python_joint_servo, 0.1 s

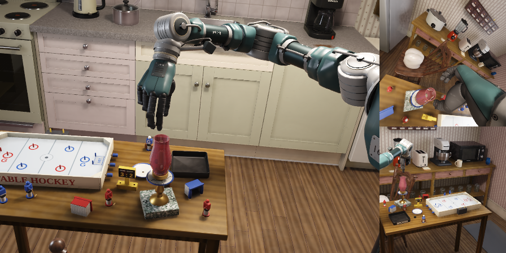R joints 65 81 -52 98 -69 74 140, 486 -344 290, 1 0 -100, 58 82 0, 55, tips 15 12 124, 24 82 126, 7 82 125, -10 40 66, -22 39 60. Torso joints 605. Camera 743 473 770, -33 -80 -50, -94 34 7
arm.servo_j([1.128, 1.409, -0.914, 1.711, -1.211, 1.285, 2.444])
arm.gripper.move(0.055)
arm.move_thumb(0.015, 0.012, 0.124)
arm.move_index(0.024, 0.082, 0.126)
arm.move_middle(0.007, 0.082, 0.125)
arm.move_ring(-0.010, 0.040, 0.066)
arm.move_little(-0.022, 0.039, 0.060)
torso.move(0.605)

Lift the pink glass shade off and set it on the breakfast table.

arm.servo_j([1.069, 1.435, -0.938, 1.731, -1.203, 1.210, 2.407])
arm.move_thumb(0.014, 0.012, 0.124)
arm.move_little(-0.021, 0.039, 0.060)
